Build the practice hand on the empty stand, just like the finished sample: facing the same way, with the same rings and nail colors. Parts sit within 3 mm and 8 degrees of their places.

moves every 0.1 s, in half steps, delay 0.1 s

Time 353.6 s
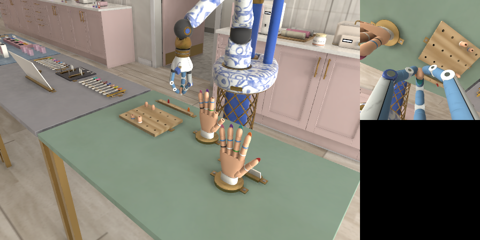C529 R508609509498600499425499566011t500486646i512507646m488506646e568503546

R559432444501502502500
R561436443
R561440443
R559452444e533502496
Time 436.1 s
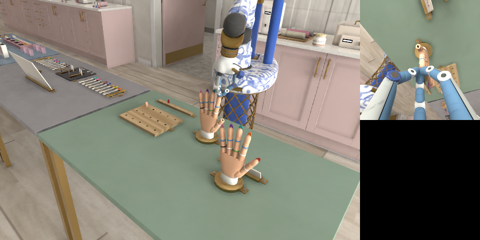C529 R542600480492599509401491512000t500492645i507504646m494503646e573505542

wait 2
Rt500506497i492495495m508496495
Rt500499500i499500500m501500500
Ri501500500m499500500
Rt500499500i501501500m499501500
Rt500498499i501501499m498501499
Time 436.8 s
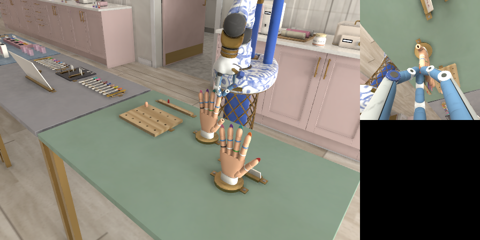C529 R542600480492599509401491512003t500490646i509505647m493504647e573505542

Ri501501499
Rm499501500
Ri501501500m498502500
R500496500t500500501i501501501m498502501
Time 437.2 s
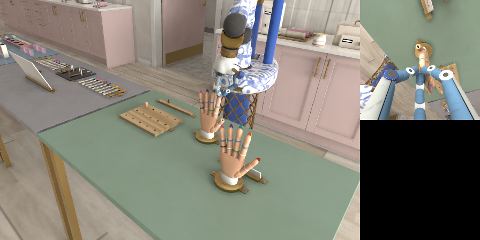C529 R542600480492599509401491512006t500489645i510505646m491505646e573505542

R500488500t500499502i501501501
R502474499t500499501m498501500
R502464499
R497466507
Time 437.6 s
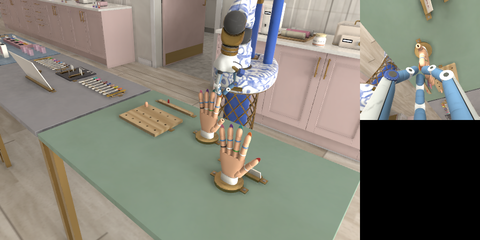C529 R542595480492599509401491512009t500488646i511506647m489506646e573504544

R487476520499502498500
R475490539t500497500i502501500m498501500
R464504559497502499500
R455518571497502499500
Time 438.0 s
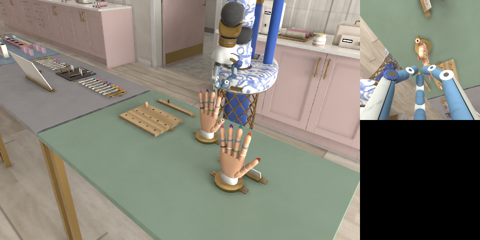C529 R538593486493599508401492513011t500486646i511507647m488507646e572500550

R449526580499502498500
R448532583498502497500
R448534583496504498500
R449536584
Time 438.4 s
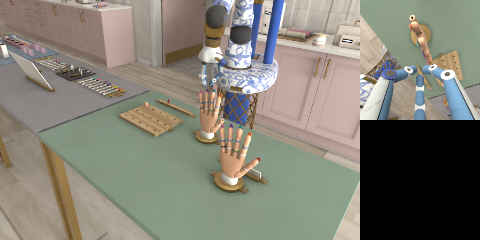C529 R527599503495600506401494515014t500485646i513507647m487507646e567496558

R449536584497502499500
R448536583497502499500
R447538584499502498500
R448540583499502498500
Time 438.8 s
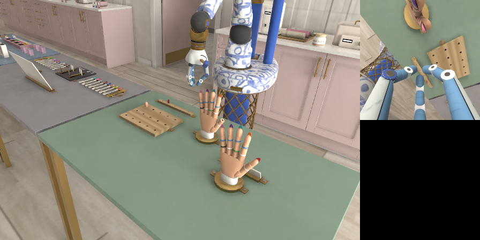C529 R514609524496600504402496517014t500485646i513507647m487507646e562495563

R448538583497504499500
R448538583497504499500
R450540582499502498500
R451546579498502497500
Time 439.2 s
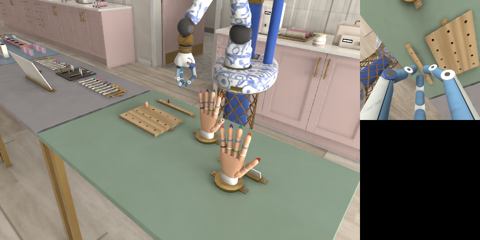C529 R503618542498600502402498519014t500485646i513507647m487507646e553496565

R452550578496502498500
R456554576497502499500
R459560569498502501500
R466562555498502501500
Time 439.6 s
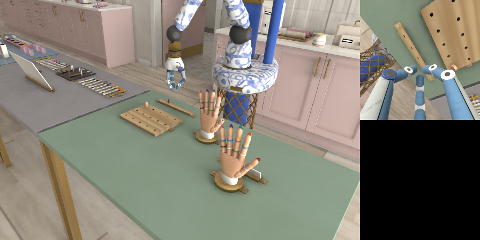C529 R493630558500600499402500521014t500485646i513507647m487507646e538502568

R477558538
R490548521
R495532508500500500500
R498518501
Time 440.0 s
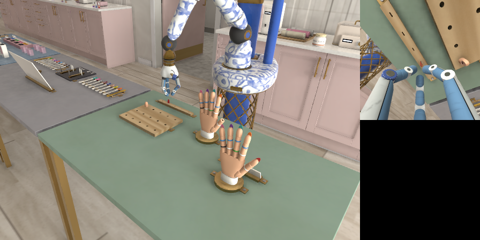C529 R489640563500600499402500521014t500485646i513507647m487507646e529508569

hold
hold
hold
R500500500
hold
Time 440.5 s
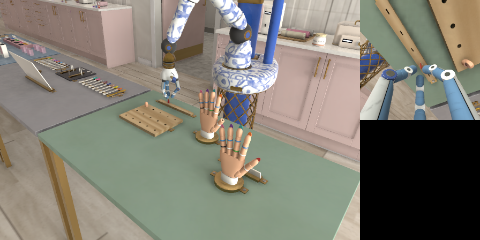C529 R489642563500600499402500521014t500485646i513507647m487507646e528509569

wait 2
R500504500
R497510499
R497518499
R497524499501500502500
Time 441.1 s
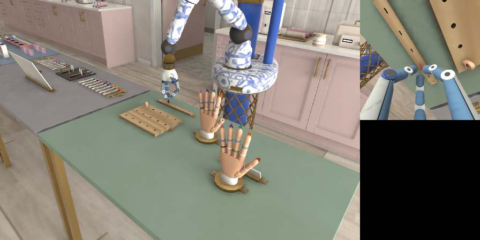C529 R489645563500600499402500521014t500485646i513507647m487507646e526510568

R500522500
R500514500
hold
hold
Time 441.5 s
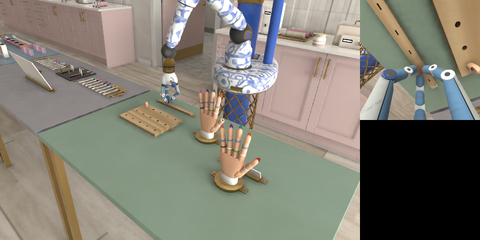C529 R488647563499600499402499521014t500485646i513507647m487507646e524513567

Rt500502500i497498500m502499500
Rt500504500i496497500m504498500
Ri495497500
Rt500504500i495497499m504498500
Rt500504500i495497499m504498500
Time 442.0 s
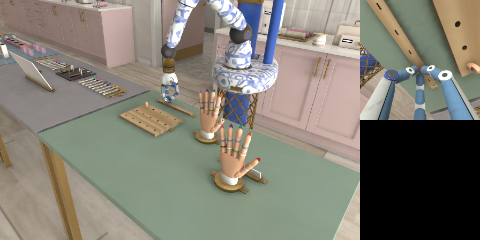C529 R488647563499600499402499521004t500489646i508504647m491505646e524513567

Rt500504500i495498500m504498500
Rt500502499i497498498m503498498
Rt500506496i490495493m509495494
Rt500511493i485491488m515492489
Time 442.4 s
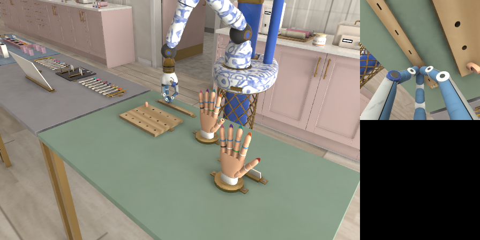C529 R488647563499600499402499521002t500490646i507503647m492504646e525513567

Rt500512493i484491489m515492490
Rt500511494
hold
hold
R500492500
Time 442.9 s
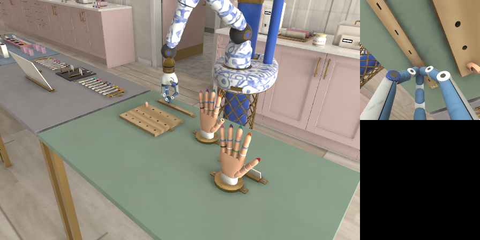C529 R488647563499600499402499521000t500491645i506503646m493504645e524513567

R500482500
R491476496
R476472492
R454470484
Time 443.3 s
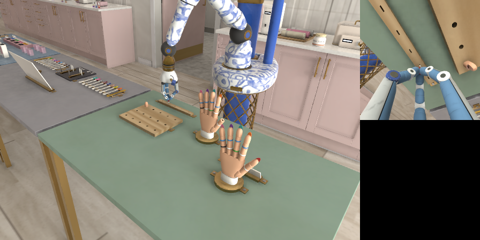C529 R486642562499600499402499521000t500491645i506503646m493504645e527510567

R436472477
R423476473
R420480471
R429490474
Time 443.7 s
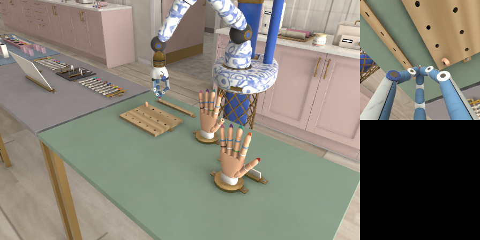C529 R470636557500600500402500522000t500491645i506503646m493504645e524514565

R445498480
R466506488
R482510495m515494491
R493508497
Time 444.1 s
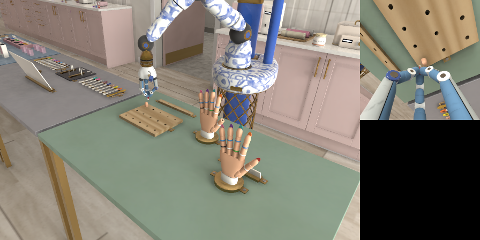C529 R462637554500600500402500522000t500491645i506503646m493504645e520520563

hold
hold
hold
hold
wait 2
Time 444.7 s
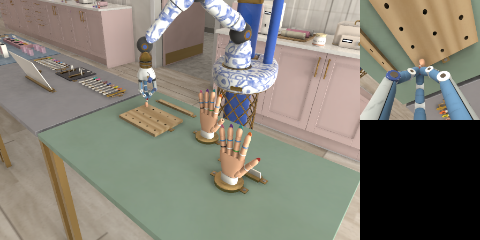C529 R462638553499600500402499522000t500491645i506503646m493504645e520520563

R500500500501502497500
R498504501506504494500
R498508501508504495500
R500510500
R500510500
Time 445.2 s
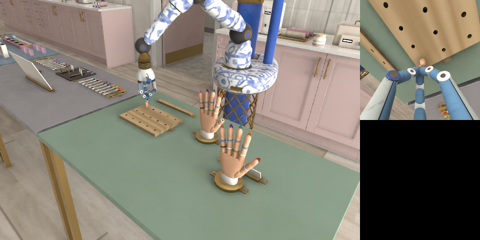C529 R462639554502600503403501524000t500491645i506503646m493504645e519523561

R500508500
R499508498
R499506498
R500504500
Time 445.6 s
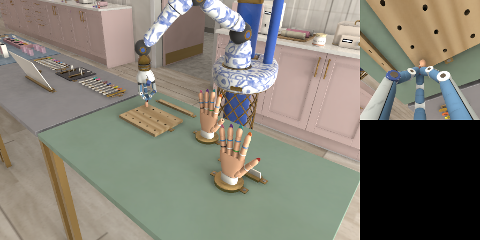C529 R462641553502600504403501524000t500491645i506503646m493504645e518524560

R500504500
R500504500
R500504500
R500504500
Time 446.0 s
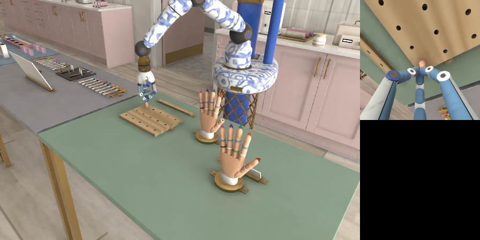C529 R461642553502600504403501524000t500491645i506503646m493504645e518525560

hold
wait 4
Rt500505497i492495495m508497496
Rt500501500i499500500m501500500
Rt500499500i501500500m499500500
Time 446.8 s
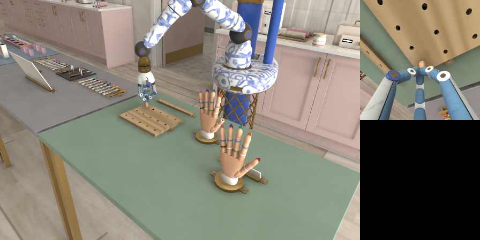C529 R461642553502600504403501524001t500491646i507503646m492504646e518525560

Rt500498500i501501500m499501500
Ri501501499m499501499
hold
hold
